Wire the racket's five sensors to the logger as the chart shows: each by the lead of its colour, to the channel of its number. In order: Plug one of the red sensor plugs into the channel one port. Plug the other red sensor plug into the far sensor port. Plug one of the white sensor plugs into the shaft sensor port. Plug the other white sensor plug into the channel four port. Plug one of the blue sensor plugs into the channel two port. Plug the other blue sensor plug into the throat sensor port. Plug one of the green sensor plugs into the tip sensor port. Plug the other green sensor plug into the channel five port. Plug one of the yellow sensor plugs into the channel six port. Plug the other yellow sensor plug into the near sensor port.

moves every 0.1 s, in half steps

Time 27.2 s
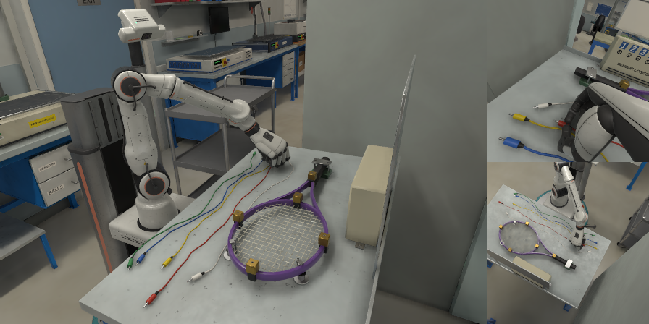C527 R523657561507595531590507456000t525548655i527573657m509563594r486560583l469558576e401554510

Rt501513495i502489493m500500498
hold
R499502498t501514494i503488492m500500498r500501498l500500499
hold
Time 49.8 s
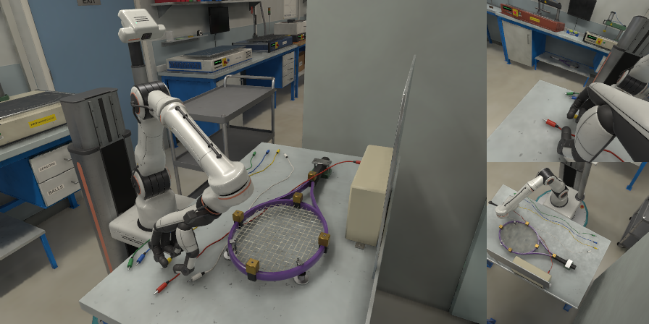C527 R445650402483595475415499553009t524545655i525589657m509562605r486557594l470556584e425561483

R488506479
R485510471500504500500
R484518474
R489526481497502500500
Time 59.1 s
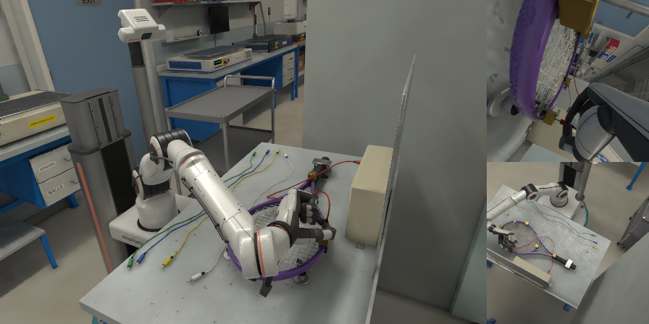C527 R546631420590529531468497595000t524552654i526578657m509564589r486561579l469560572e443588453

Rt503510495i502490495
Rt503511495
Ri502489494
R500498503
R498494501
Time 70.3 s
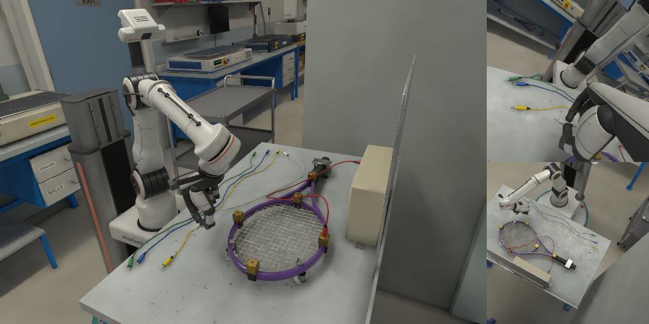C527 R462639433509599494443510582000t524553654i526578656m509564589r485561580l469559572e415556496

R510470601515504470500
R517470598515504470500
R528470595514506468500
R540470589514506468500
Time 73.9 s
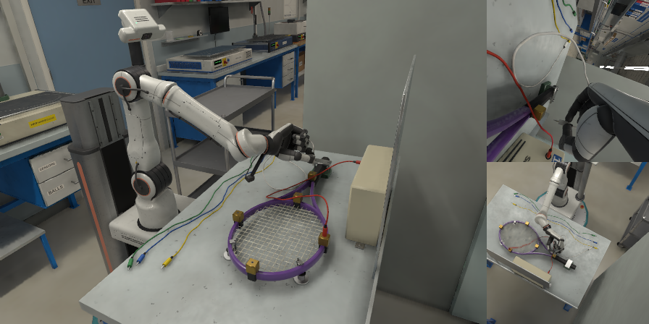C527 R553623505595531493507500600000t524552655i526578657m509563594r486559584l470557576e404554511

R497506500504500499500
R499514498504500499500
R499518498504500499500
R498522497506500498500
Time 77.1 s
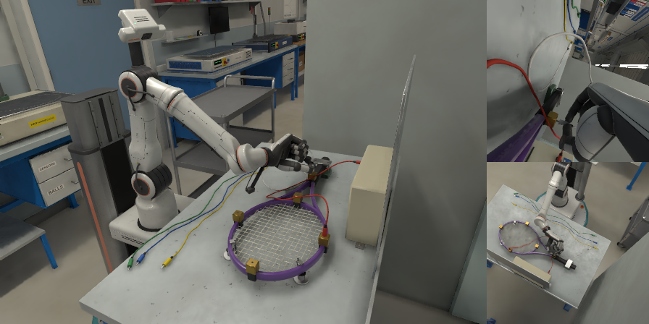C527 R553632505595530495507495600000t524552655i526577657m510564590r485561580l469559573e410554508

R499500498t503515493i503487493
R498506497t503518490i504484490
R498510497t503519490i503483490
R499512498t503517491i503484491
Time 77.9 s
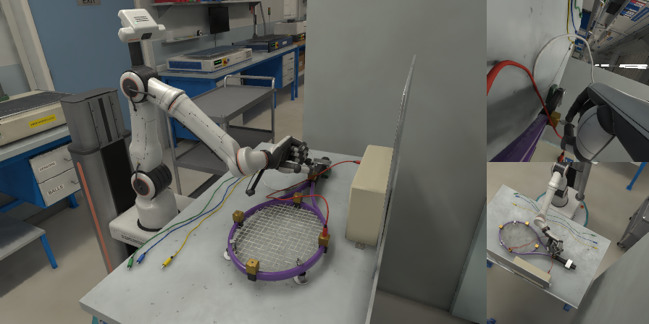C527 R553634504595530495507494600000t521554654i526578657m510564589r485561580l469559573e411554508

R497522500
R499524498
hold
R500516500
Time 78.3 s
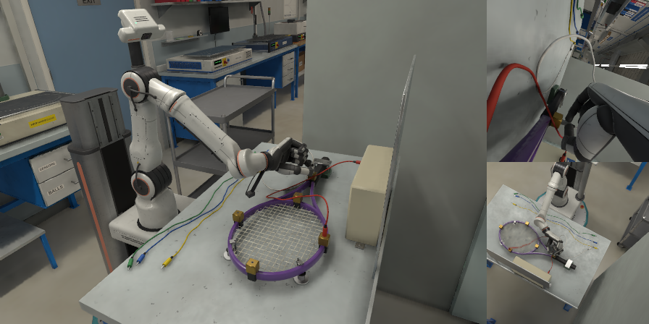C527 R553635504595530495507494600000t520554654i526578657m510564589r485561580l469559573e412555507

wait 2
R498518501
R497520500
R497522500
R498524501500500503500
hold
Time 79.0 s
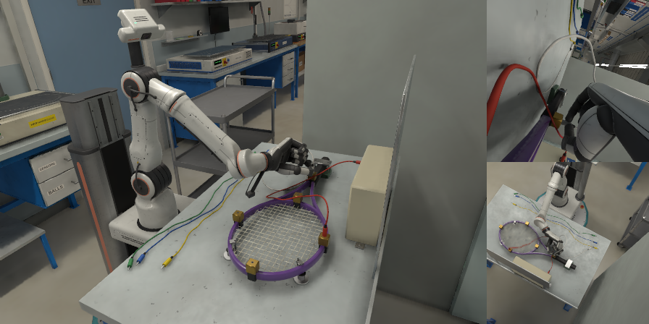C527 R553635504595530495508494600000t520554654i526578657m510564589r485561580l469559573e412555507

hold
R497510500t507516492i504484490m500500501r500500501
R497496500t506506496i502494494m499501504r500500504l500500503
R498494501t505495500i500506498m499498508r501495508l502496507
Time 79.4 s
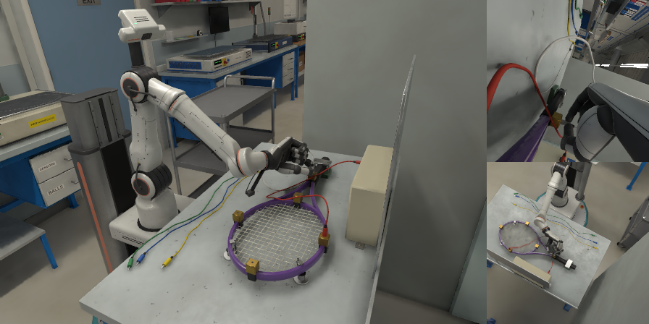C527 R553635504595531495507495600000t521553654i526578657m509564591r486561581l468559573e412555508

Rt503492501i499510499m499498513r500498507l502496510
R497498500t502491502i498511501r500499504
Rt500495500i499506501m500500507r500500503l500500505
Ri500501500r500500503
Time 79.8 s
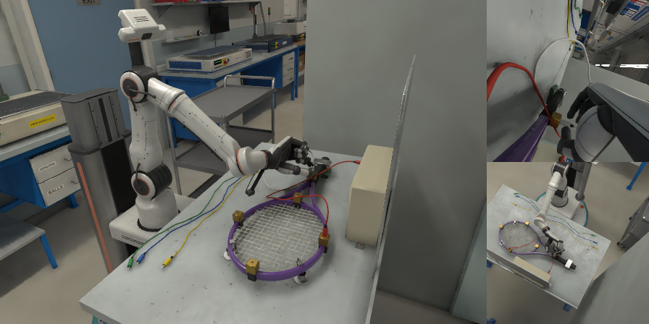C527 R553635504595531495507495600010t525545655i525589657m509562605r486557590l470555584e411555508

R497500500t500501500i500499500r500500503
R488496501t500501500r500500503
R477492502
R455484502
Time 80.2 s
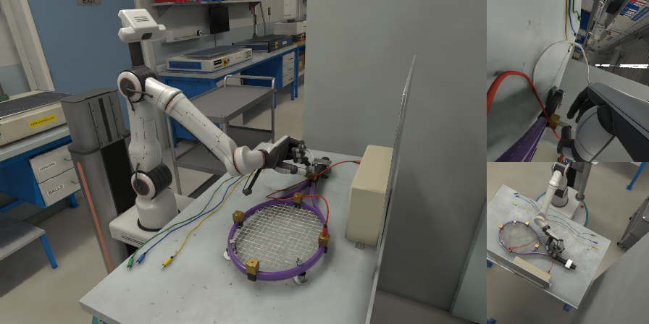C527 R551634504595531494508495600009t524545655i525589657m509562605r486557593l470556585e409554509

R439476504499498498500r500500501
R433458503485492493500
R441442502471486486500
R461434508460482482500
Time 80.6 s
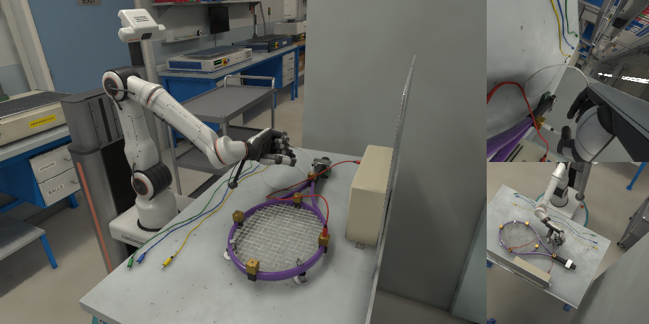C527 R536623505597523498500509600009t525546654i525589657m509562605r486557594l470556585e394555516

R483434514456478479500
R497440527455476478500
R499454537455476478500
R501468546457476477500
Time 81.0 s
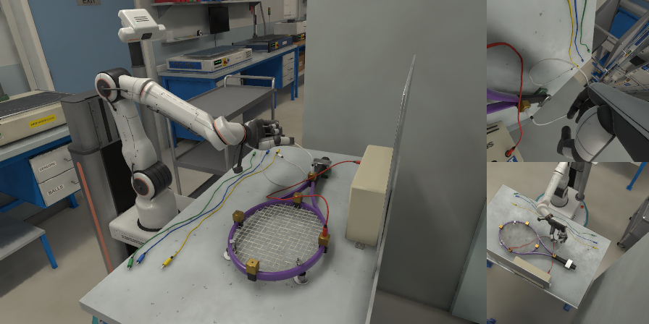C527 R535612511599509508489539591009t525546654i525589657m509562605r486557594l470556585e386556519

R500480549458474475500
R500490549460472474500i500499500
R500494549460472474500
R502496545460474474500
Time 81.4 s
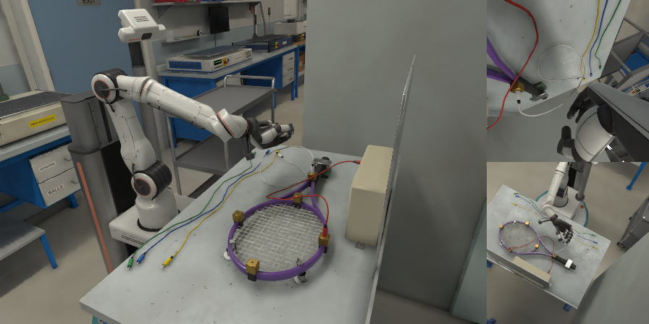C527 R536608525595494530484572568009t525546654i525588657m509562605r486557594l470556585e384557518

R503498542462472473500
R503502539462472473500
R502504538463472475500
R504504537463470475500
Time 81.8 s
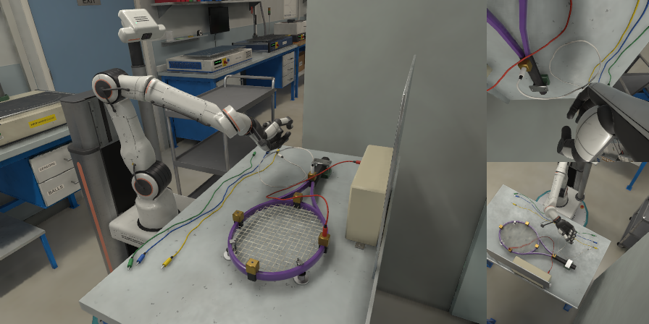C527 R536608534586487550488589544008t525546654i525588657m509562605r486557594l470556585e385556516

R505508535463470472500
R504510534463470472500
R503512532464470474500
R505514528466470472500
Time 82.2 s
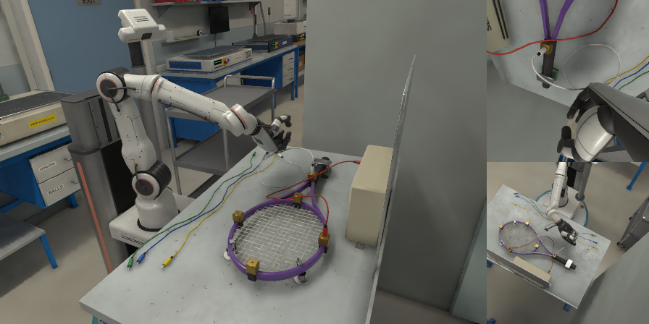C527 R536611544566489574503599512008t525546654i525588657m509562605r486557594l470556585e390555514

R507516527466470472500
R506518525466468472500
R504518524468468471500
R505520521467468470500
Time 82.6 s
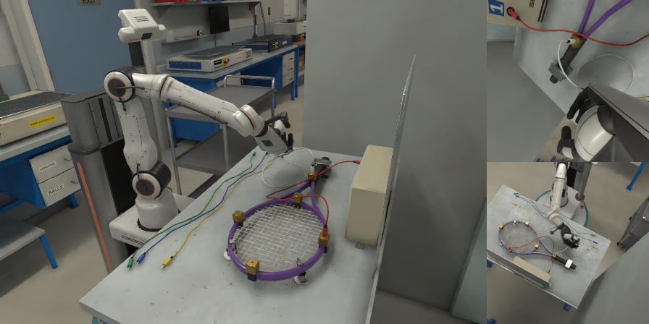C527 R536615550547496588522597493008t525546654i525588657m509562605r486557594l470556585e396554512

R504522519468468471500
R505522518468468471500
R506522515468466471500
R506522515469466470500
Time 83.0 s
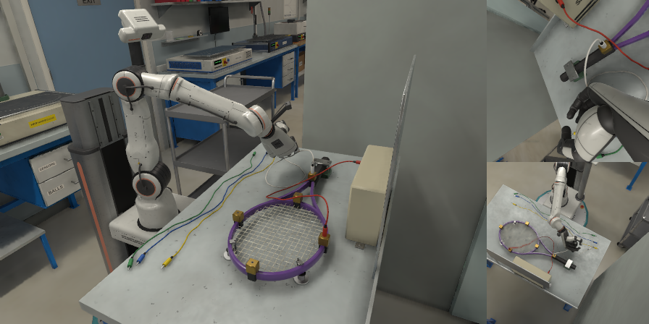C527 R537622556520514597550584477008t525546654i525588657m509562605r486557594l470556585e404554511

R506522515469466470500
R504522517469466470500
R504522512470466472500
R504520512470466472500
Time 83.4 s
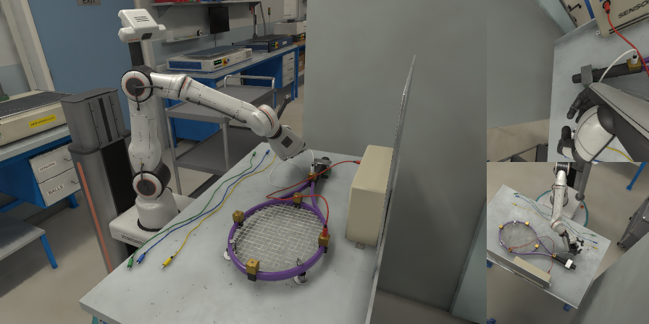C527 R537628559499534594573564477008t525546654i525588657m509562605r486557594l470556585e410554511

R503520515470466472500
R501520516472464471500
R502520513472464471500
R502520513472464471500
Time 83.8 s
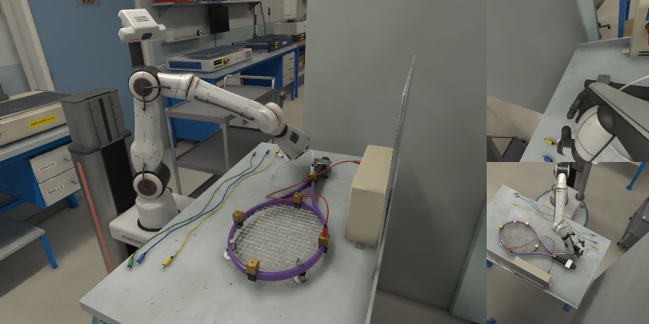C527 R537634562484556581590542489008t525546654i525588657m509562605r486557594l470556585e416555511

R499520513472464471500
R498520514472464471500
R499518516472464471500
R497518517473464472500
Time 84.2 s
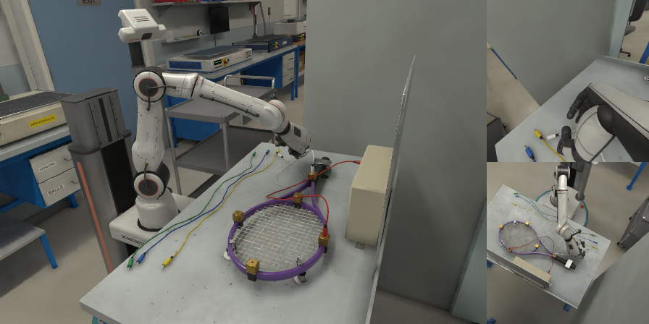C527 R537639564479574564597523506008t525546654i525588657m509562605r486557594l470556585e419555512

R494518516473462472500
R494518516474464474500
R495516513478468476500
R494514512481472479500
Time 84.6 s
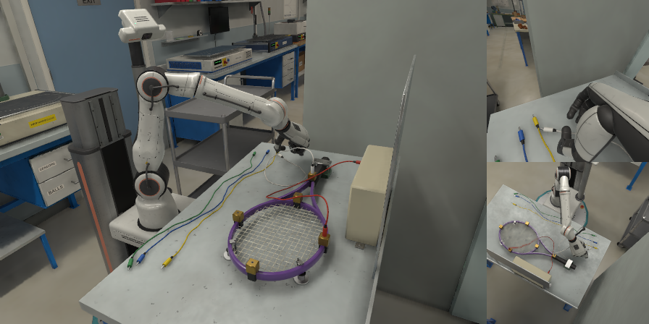C527 R536645566480588542595507530008t525546654i525588657m509562605r486557594l470556585e420556513

R492514510483476483500
R492512513488482486500
R492512510490486490500
R494512509494490492500
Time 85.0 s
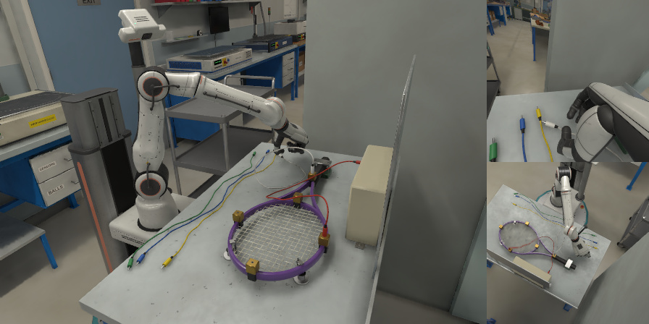C527 R535649569485595528589501545008t525546654i525588657m509562605r486557594l470556585e420556514

R495512506497494495500
R495506503
hold
hold
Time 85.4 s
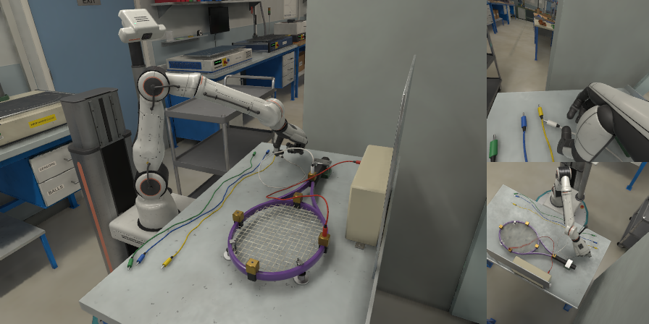C527 R535650569486595527589500547008t525546654i525588657m509562605r486557594l470556585e420556514

hold
hold
R498498497
hold
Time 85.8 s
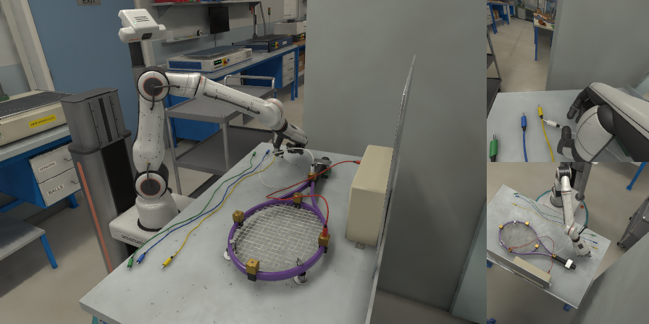C527 R534650569486595527589500546008t525546654i525588657m509562605r486557594l470556585e420556514

hold
hold
hold
R496500505500498500500
R494500512
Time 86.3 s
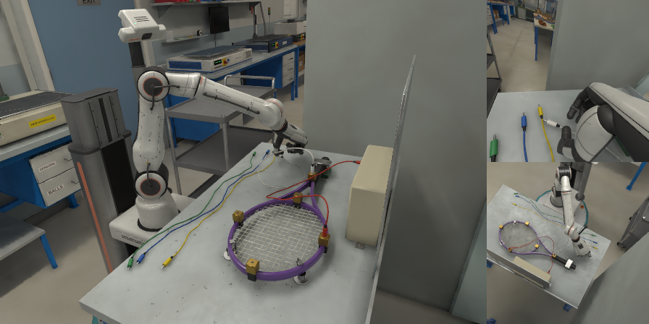C527 R534650570485595527588500547008t525546654i525588657m509562605r486557594l470556585e420556514

R489506522500496500500
R486510529500492500500
R488520525
R490524517502496499500
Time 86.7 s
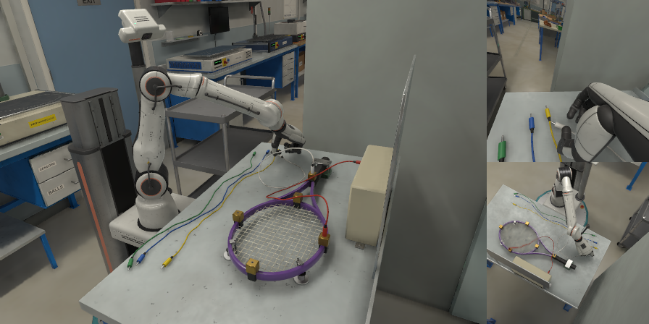C527 R532653575484595526586501550008t525546654i525588657m509562605r486557594l470556585e422556515

R494524509
R498520501t500502500i500497500
R497514500t500504500i501495500
R499508498t500504500i501495500
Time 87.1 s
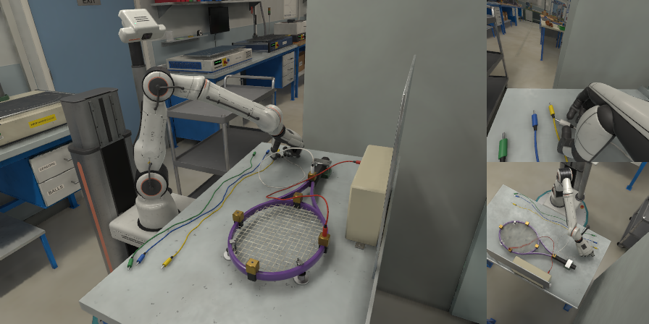C527 R531658576484595527586500551005t525547654i525586657m509562605r486557594l470556585e423556516

R499502498t500503500i501495500
Rt500502500i500495500
Rt500502500i500495500
R499502498t499503500i500495500
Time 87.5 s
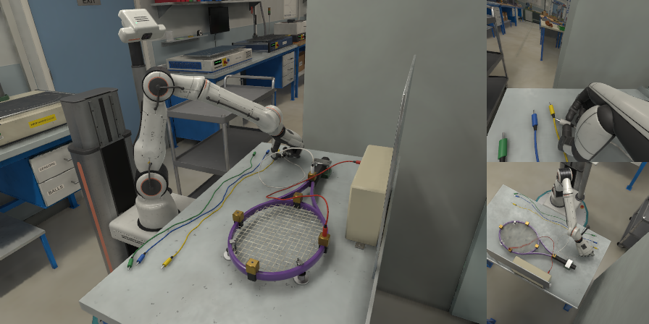C527 R531658576484595527586500551000t525551654i526580657m509562605r486557594l470556585e423556516

Rt499500500i500499499
Rt500505498i501495497m500500497r500500497l501500497
Rt501509496i502491495m500500495r500500496
R499502498t501510496i502490495r500500496l501501496
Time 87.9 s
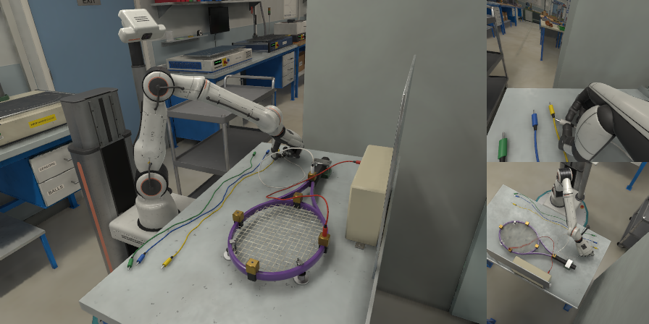C527 R531658576484595527586500551000t525552653i527578656m509562602r486557591l470556582e423556516

Rt501511496i502490495m500500495r500500496l501501496
Ri501490495m500500496r500500496
Rm500500496r500501496l500501497
Rm500500496r500501496l500501497
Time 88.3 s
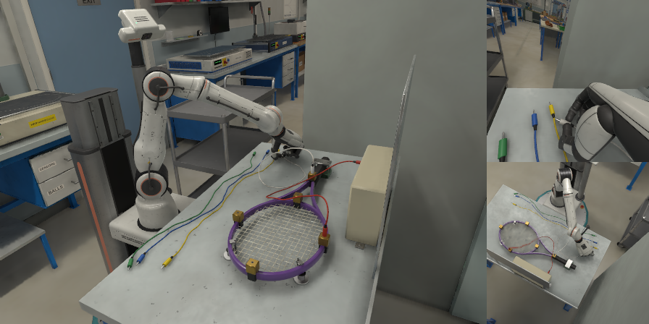C527 R531658576484595527586500551000t525552654i526577656m509562597r486557586l470557578e423556516

Rm500500496r499501496l500501497
R499500498m500500496r499501496l500501497
R499494498m500501496l500501497
R498482497500502500500r500502497
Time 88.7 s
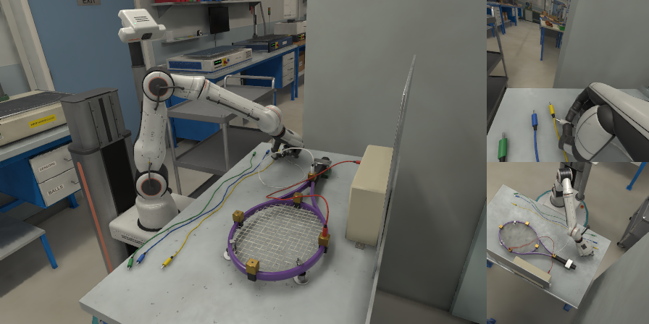C527 R531658576484595527586500551000t525552654i526578656m509562592r486558582l469559574e423556516

R498464490501508502500t501509496i502491496m500502498l500501498
R497452482503514505500t501505498i501495498m500501498r500502498
R494452470507522507500
R493456459509528509500t501506497i501494497
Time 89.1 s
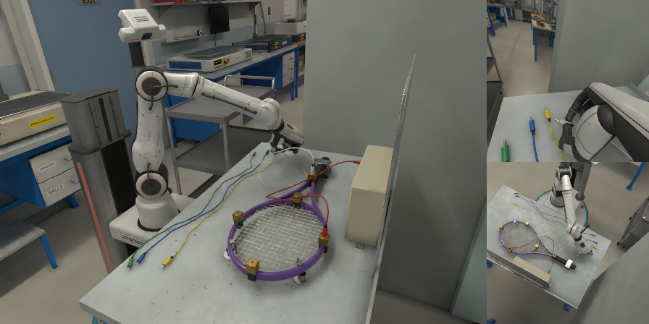C527 R531650574484594530590501544000t525552654i526578657m509564589r486560579l469560572e417555514

R493460451509532509500t501507496i501493496
R493462449508534511500t501509496i502492496
R491466445508534511500t501510496i502490495
R493466444508534511500t501511495i502489494m500500501
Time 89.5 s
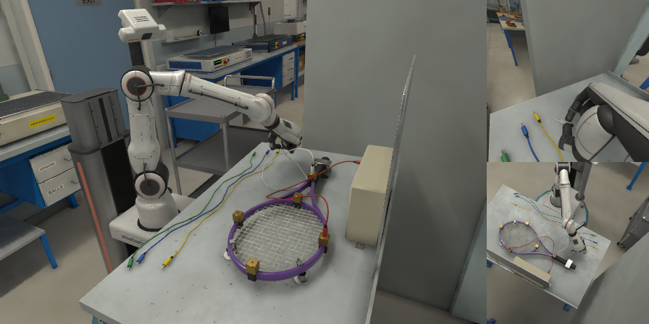C527 R530642564486590541598506521000t525552654i527578656m509564588r486561579l469560572e407554512

R493466444508534511500
R491468445507534510500t502512494i502489494
R490468444507534510500
R491468442508534511500
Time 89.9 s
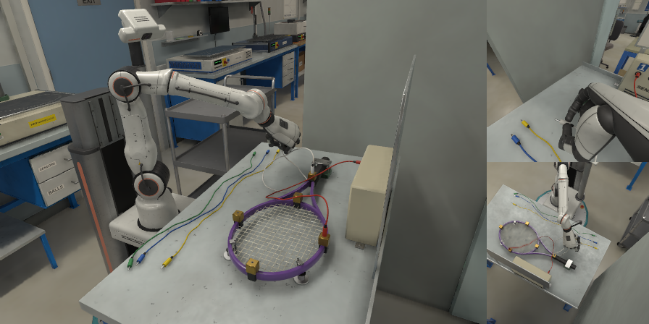C527 R529634552492586550599513495000t525552654i527577656m509564589r486561579l469560572e398554511

R491470442508534511500
R491470442508534511500
R493468444508534511500
R493468444508534511500
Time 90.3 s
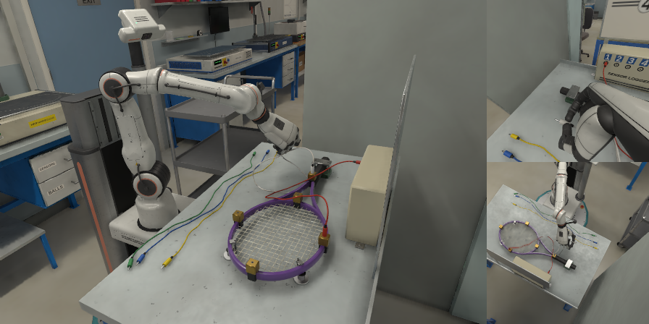C527 R528627540499581558593522470000t525552654i527577656m509564589r486561579l469560572e392555511

R493470444507532510500
R493470444507532510500
R493470444508534511500
R493468444508534511500
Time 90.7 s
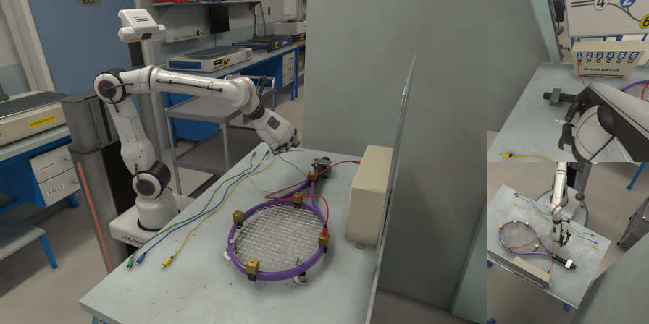C527 R526620527511577563578533447000t525552654i527577656m509564589r486561579l469560572e387556513

R494468443508534511500
R495470445508534511500
R497470446508534511500
R499470447508534511500
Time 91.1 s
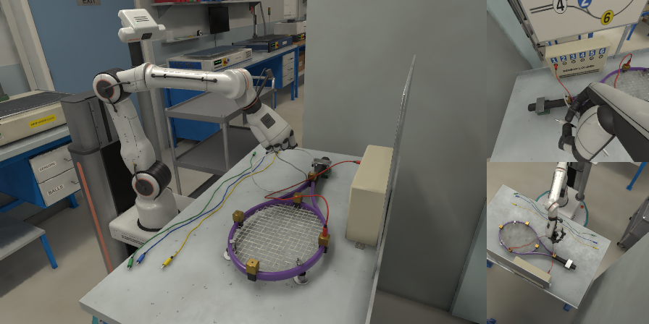C527 R526614516520574564562541433000t525552654i527577656m509564589r486561579l469560572e387556514

R504468446508534511500
R509470447508534511500
R521478453508532511500
R532486455508534511500
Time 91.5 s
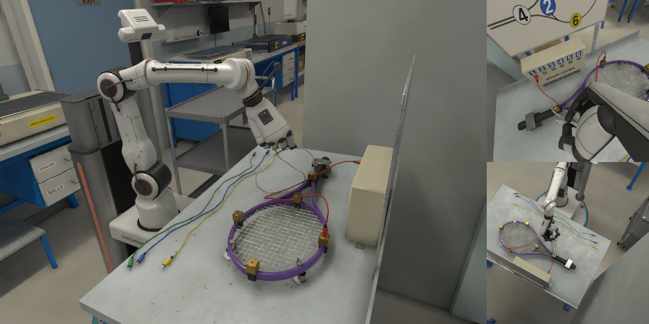C527 R528607505531572563539550423000t525552654i527577656m509564589r486561579l469560572e391555514

R533502453511534512500
R524514451510534510500
R518520449510534510500
R515522448509534509500
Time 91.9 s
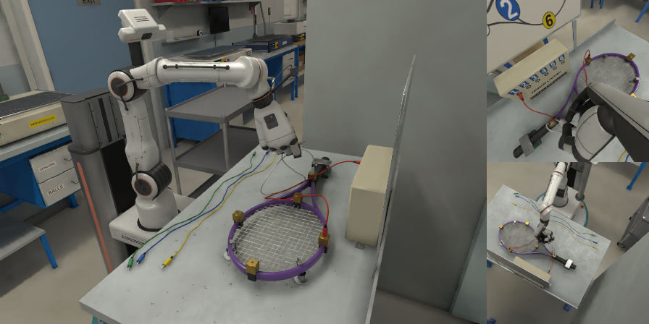C527 R535609493542570558510560420000t525552654i527577656m509564589r486561579l469560572e401554512

R519526450509534509500
R525528456508534511500
R529530465508532511500
R533528474507530510500
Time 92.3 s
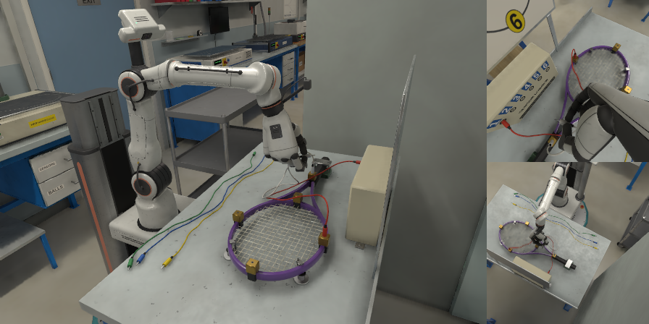C527 R541615483550570551485565425000t525552654i527577656m509564589r486561579l469560572e411554509

R531524481506526505500
R526520484505524504500
R524518486503518505500
R524516488502512503500
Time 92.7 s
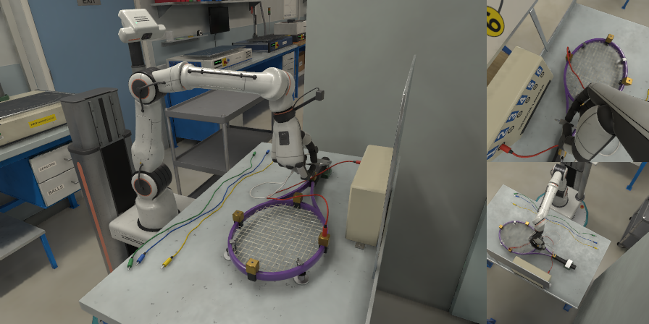C527 R547620479555570545471567432000t525552654i527577656m509564589r486561579l469560572e419556506

R518512490501506502500
R508506494
R502502496t500508496i500492496m500500499
Rt500505498i500495498
